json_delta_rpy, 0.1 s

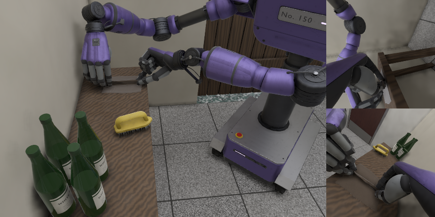R 798 -701 26, 0 2 -100, 68 73 1, 5, tips 27 67 217, 37 97 220, 7 99 219, -22 97 213, -49 99 192. L 681 -581 19, 67 -48 -56, 57 82 -3, 0, tips 27 -70 215, 29 -96 217, 12 -78 109, -17 -75 98, -39 -73 89. Camera 1427 183 748, -58 -48 -66, -63 77 0

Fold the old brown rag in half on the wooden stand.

{"right": {"position": {"x": -1.1, "y": -0.5, "z": 0.2}, "grip": 0.00, "thumb": {"thumb_x": -0.4, "thumb_y": 1.7, "thumb_z": 0.1}, "index": {"index_x": 0.0, "index_y": -3.0, "index_z": 0.0}, "middle": {"middle_x": 0.0, "middle_y": -2.2, "middle_z": -0.2}, "ring": {"ring_x": 0.0, "ring_y": -2.8, "ring_z": 0.1}, "little": {"little_x": 0.3, "little_y": -3.0, "little_z": -0.4}}}
